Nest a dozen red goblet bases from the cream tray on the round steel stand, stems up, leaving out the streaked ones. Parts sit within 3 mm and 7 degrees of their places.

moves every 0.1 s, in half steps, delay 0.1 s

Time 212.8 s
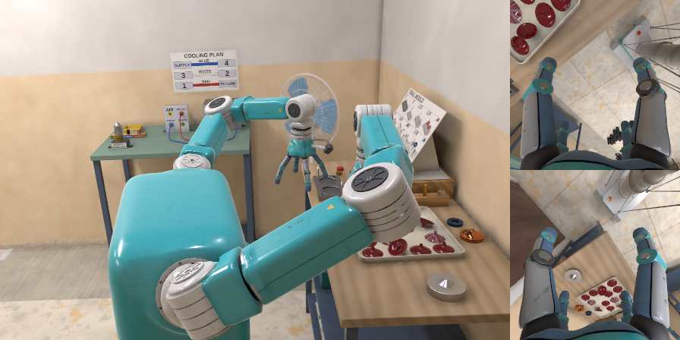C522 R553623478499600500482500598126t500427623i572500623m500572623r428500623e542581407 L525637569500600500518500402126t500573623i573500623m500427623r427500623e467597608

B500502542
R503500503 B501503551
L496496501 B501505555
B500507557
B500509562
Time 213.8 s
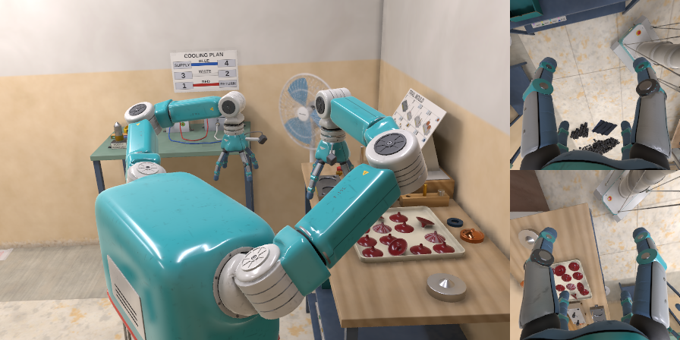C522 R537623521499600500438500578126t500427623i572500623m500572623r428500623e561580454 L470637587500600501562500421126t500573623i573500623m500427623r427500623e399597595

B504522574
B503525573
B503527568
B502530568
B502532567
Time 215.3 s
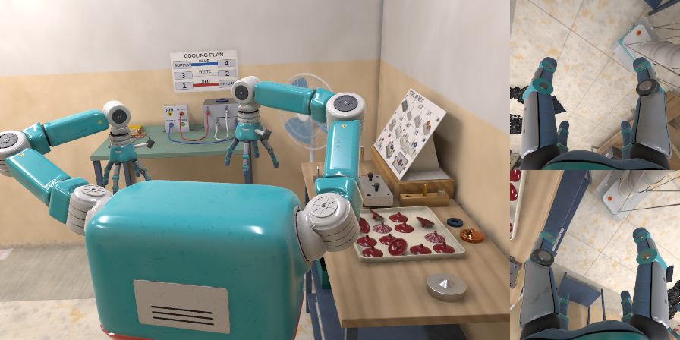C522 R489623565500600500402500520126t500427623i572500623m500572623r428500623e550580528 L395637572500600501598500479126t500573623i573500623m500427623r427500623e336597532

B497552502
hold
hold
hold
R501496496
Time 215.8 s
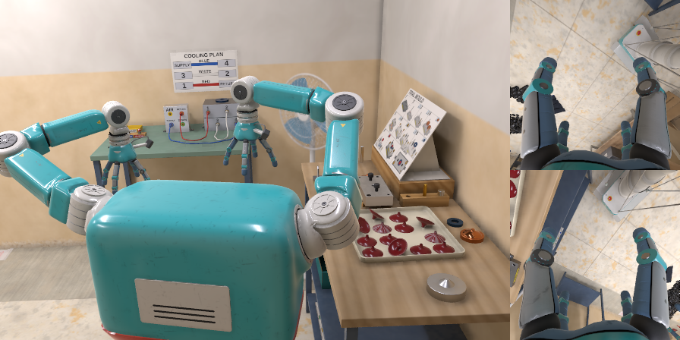C522 R489623565499600500402500520126t500427623i572500623m500572623r428500623e550580528 L395637573500600501598500479126t500573623i573500623m500427623r427500623e336597533

hold
hold
hold
hold
hold
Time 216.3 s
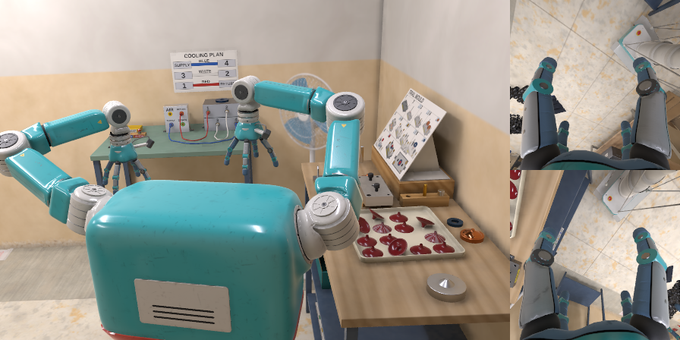C522 R489623565499600500402500520126t500427623i572500623m500572623r428500623e551580528 L395637573500600501598500479126t500573623i573500623m500427623r427500623e336597533

hold
B503500499
B513500498
B524501503
B534502504
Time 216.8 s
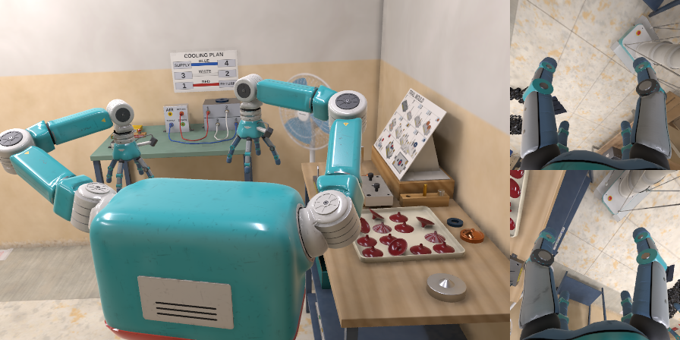C522 R489623572499600500401499517126t500427623i572500623m500572623r428500623e550581538 L394636577500600501598501483126t500573623i573500623m500427623r427500623e336597535

B545501481
B552500479
B557499482
B558498485
B554498487
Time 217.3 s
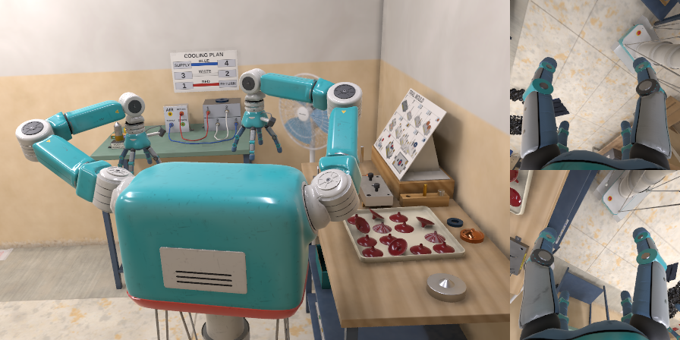C522 R495623601500600499402500518126t500427623i572500623m500572623r428500623e556580565 L400637607500600500598500481126t500573623i573500623m500427623r427500623e342597566

B547497491
B539497493
B528497497
B513497500
hold
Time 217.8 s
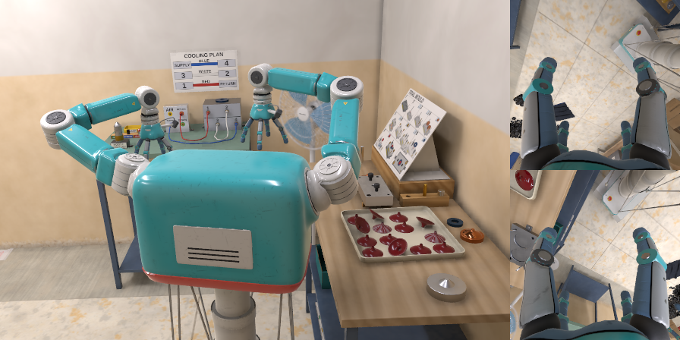C522 R500623619499600499402500520126t500427623i572500623m500572623r428500623e561580580 L406637627500600500598500479126t500573623i573500623m500427623r427500623e346597586

hold
hold
hold
hold
hold
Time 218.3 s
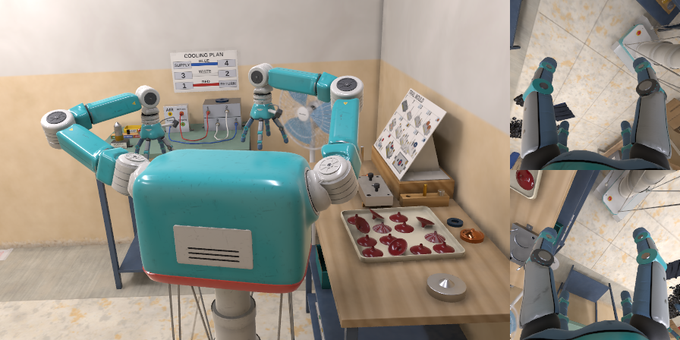C522 R500623619499600499402500520126t500427623i572500623m500572623r428500623e561580581 L406637626500600500598500479126t500573623i573500623m500427623r427500623e347597586

hold
hold
hold
B500500500
R499490496e500506506 L499490496
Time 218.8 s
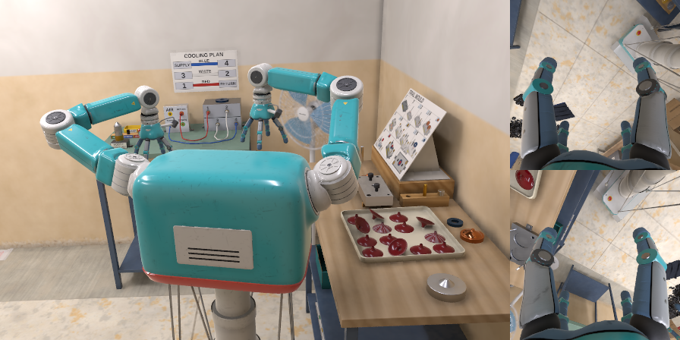C522 R500623618499600500402500520126t500427623i572500623m500572623r428500623e561580581 L405637626500600501598500479126t500573623i573500623m500427623r427500623e346597585

R499480497e502510511 L499480497e501496504
R500470500e501504515 L500468500e499492508
R499458497e500492513 L501458498e499480508
R499446496e497482509 L501446498e502472507
R501448496e495480507 L501448498e504472508
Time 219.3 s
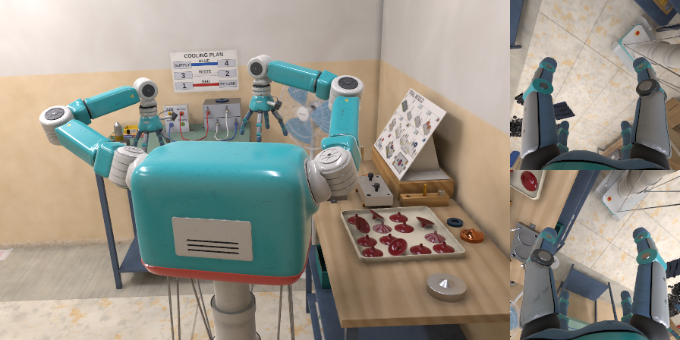C522 R500613618499600500402499520126t500427623i572500623m500572623r428500623e560579584 L405627625500600501598500479126t500573623i573500623m500427623r427500623e347592587

R501456498e495478507 L501454498e502472505
R498460499e496478505 L500460500e501472504
R499458497e496476505 L498460499e501472504
R499458497e496474505 L499458497e501470503
R499462497e498476506 L501462496e501470503
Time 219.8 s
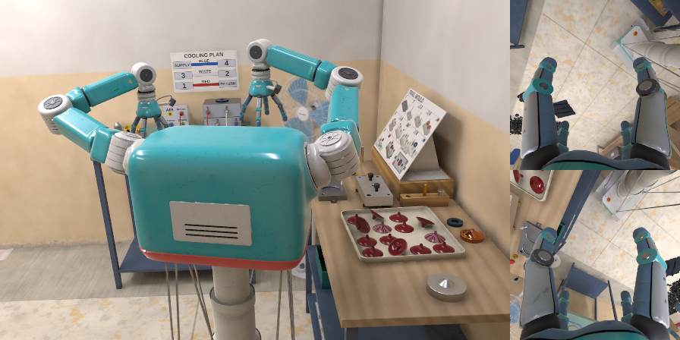C522 R500602618499600500402499520126t500427623i572500623m500572623r428500623e559573585 L405616626500600501598500479126t500573623i573500623m500427623r427500623e347584588

R501458498e496474505 L501458498e501470504
R501458498e497472503 L498458499e501470503
R499464497e496478505 L499462497e501474503
R499464497e496480505 L501462498e501474504
R499462497e495480507 L501462498e502474505
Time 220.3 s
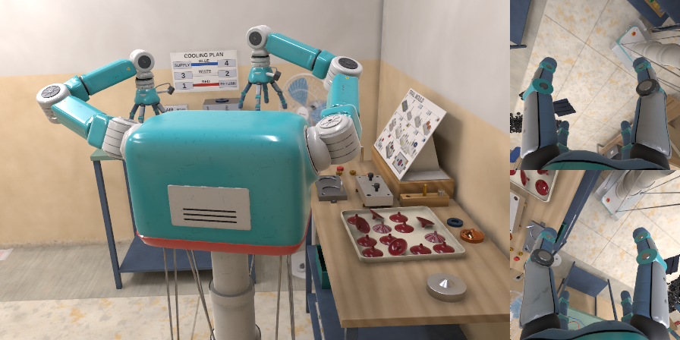C522 R500591618499600500402499520126t500427623i572500623m500572623r428500623e558566586 L405605626500600501598500479126t500573623i573500623m500427623r427500623e347576589

R501470498e497484508 L499472497e499476504
R501482498e498496506 L499484497e499488504
L501494498
hold
hold
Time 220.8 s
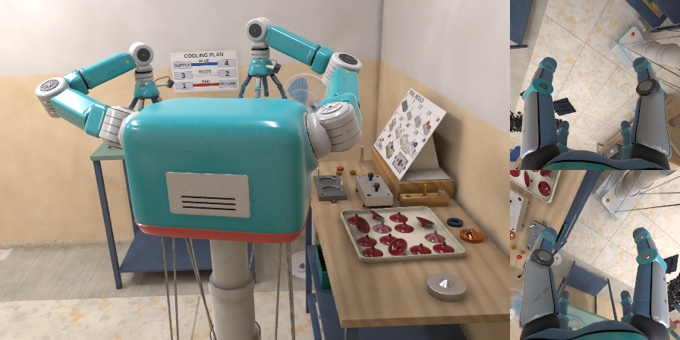C522 R500588618499600500402499520126t500427623i572500623m500572623r428500623e558564587 L405602626500600501598500479126t500573623i573500623m500427623r427500623e347574590

R499496497
Rt500501500i499500500m500499500r501500500
R506504494t500509500i491500500m500491500r509500500
R518514485t500512500i488500500m500488500r512500500e531498492
R536532473t500511500i489500500m500489500r511500500e557494483
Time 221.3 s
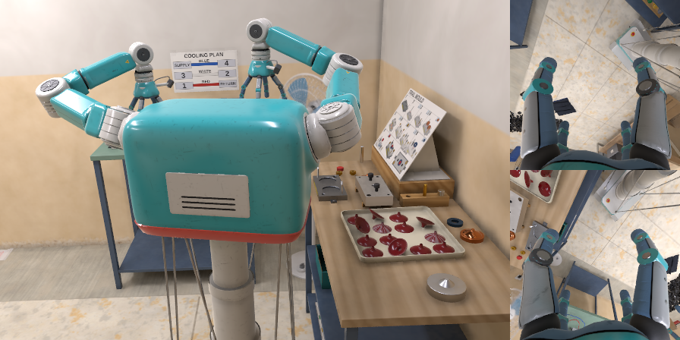C522 R501590617499600500402499520116t500435624i565500624m500565624r435500624e561565587 L405602626500600501598500479126t500573623i573500623m500427623r427500623e347574590

R556550458t500508499i490500499m500490499r510500499e584490469
R570564449t500506500i489500500m500489500r511500500e597482455 L499496496
R575568446t500505500i489500500m500489500r511500500e594500453
R576570444t500506500i488500500m500488500r512500500e589526454
R574572444t500507500i489500500m500489500r511500500e584538452
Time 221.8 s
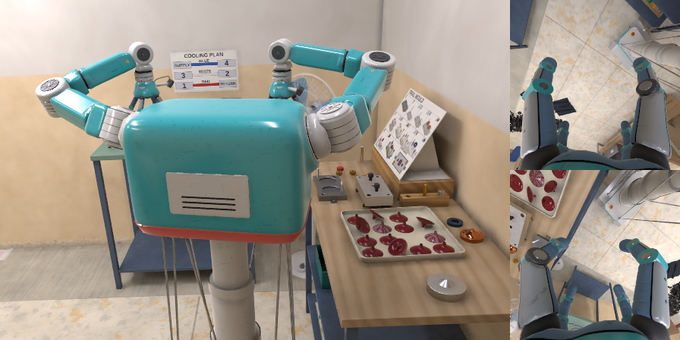C522 R518605605499600500402499520092t500445623i551500623m500551623r449500623e581563578 L406602625500600501598500479126t500573623i573500623m500427623r427500623e347574590

R576570444t500508500i489500500m500489500r511500500
R576570444t500508500i488500500m500488500r512500500
R574570444t500508500i488500500m500488500r512500500
R574572444t500509500i488500500m500488500r512500500
R576572444t500512500i487500500m500487500r513500500
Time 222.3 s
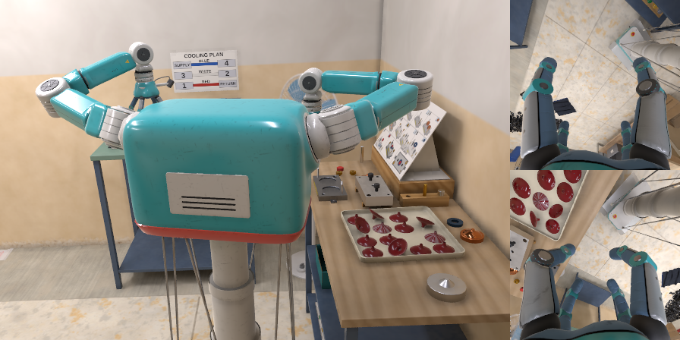C522 R541628589499600500402499520061t500458623i532500624m500532624r468500624e606575558 L405602626500600501598500479126t500573623i573500623m500427623r427500623e347574590

R575570446t500512500i487500500m500487500r513500500
R576570444t500512500i488500500m500488500r512500500
R576570444t500513499i494500499m500494499r506500499
R575572446t500513499i495500499m500495499r505500499
R573572446t500503499i493500498m500493498r507500498
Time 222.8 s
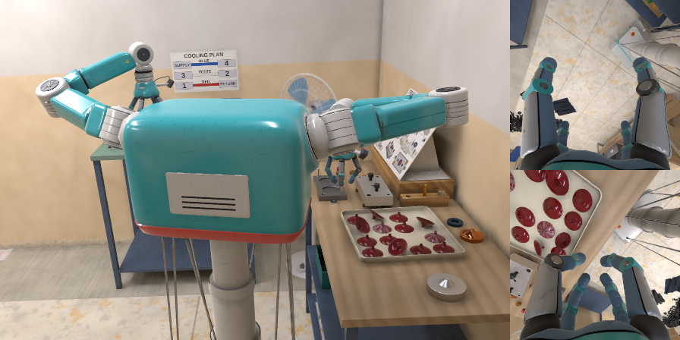C522 R562648575499600500402499520028t500477623i519500623m500519623r481500623e619580533 L405602625500600501598500479126t500573623i573500623m500427623r427500623e347574590

R570576447t500510495i480500490m500480490r520500490
R566584452499500497500t500503500i499500500m500499500r501500500
R557590459t500511496i489500493m500489493r511500493
R543592469t500497503i509500504m500509504r491500504
R526578480t500501500i498500500m500498500r502500500
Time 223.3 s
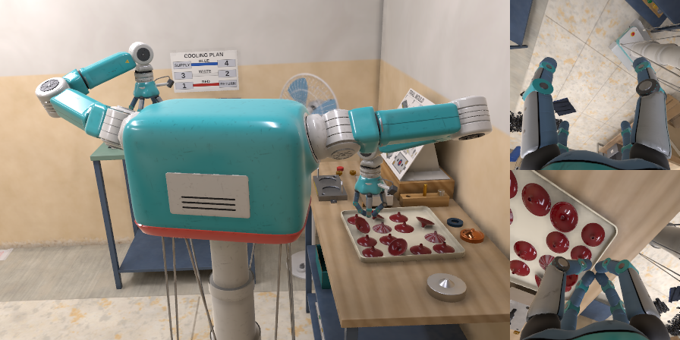C522 R578673563500600500402500520009t500486620i508500619m500509619r492500619e622584517 L406602625500600501598500479126t500573623i573500623m500427623r427500623e347574590

R512552490t500508496i488500493m500487493r512500493
R504528495t500501500i500500501m500499500r500500501
R500510500t500497503i509500504m500509504r491500504
R500502500t500494504m500509504
hold
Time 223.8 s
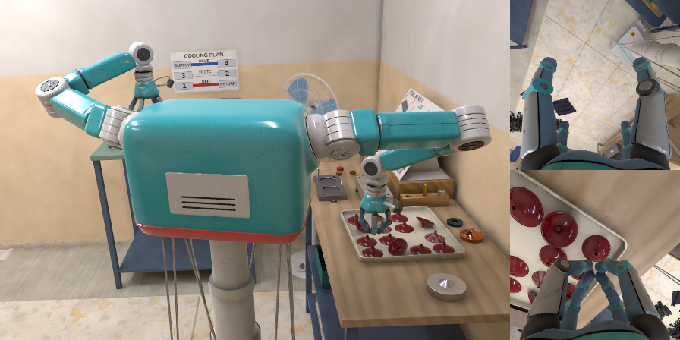C522 R580681562500600500402500520016t500484623i513500622m500514622r487500622e622589518 L406602625500600501598500479126t500573623i573500623m500427623r427500623e347574590

hold
hold
hold
hold
R499496497
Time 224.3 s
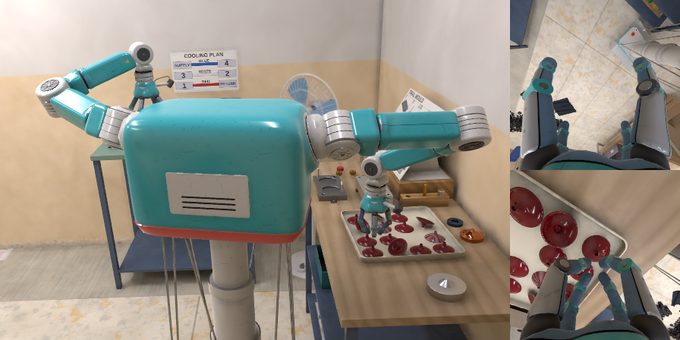C522 R580681562500600500402500520019t500483623i516500623m500516623r484500623e622589518 L406602625500600501598500479126t500573623i573500623m500427623r427500623e347574590

hold
hold
hold
R499510497
R499526497
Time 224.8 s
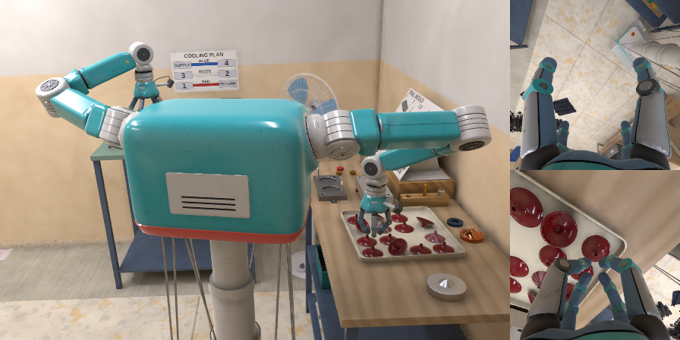C522 R580681562500600500402500520019t500483623i517500623m500516623r483500623e622588518 L405602625500600501598500479126t500573623i573500623m500427623r427500623e347574590

R499546497
R499558497
R499546497502498501500
R499528497t500504500i496500500m500496500r504500500
R499514497t500505500i495500500m500495500r505500500
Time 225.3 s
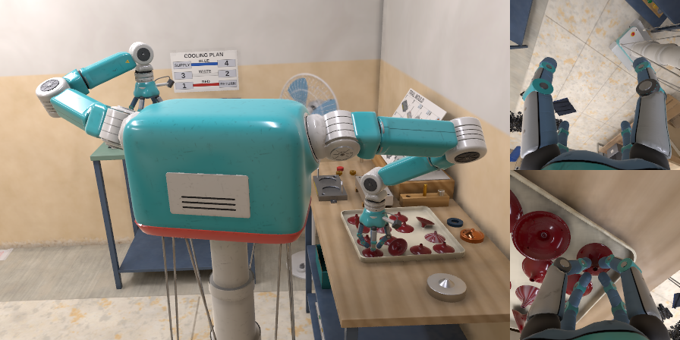C522 R580694561500600500402500520018t500484623i516500623m500516623r484500623e621598520 L406602626500600501598500479126t500573623i573500623m500427623r427500623e347574590

R500506500t500505500i495500500m500495500r505500500
Rt500501499i498500499m500499499r502500499
Rt500503497i493500496m500494496r507500496
Rt500505497i490500495m500491495r509500495
hold
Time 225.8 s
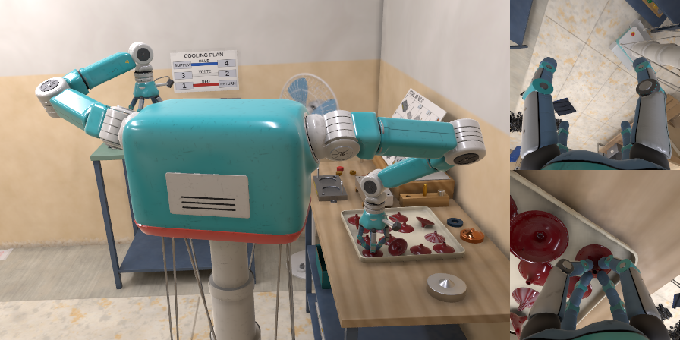C522 R579694562500600500402500520011t500488622i515500623m500512622r486500623e621598520 L405602625500600501598500479126t500573623i573500623m500427623r427500623e347574590

R501498498
R501482498m500496498
R504460499
R526432492i496500498
R552420481i497500498
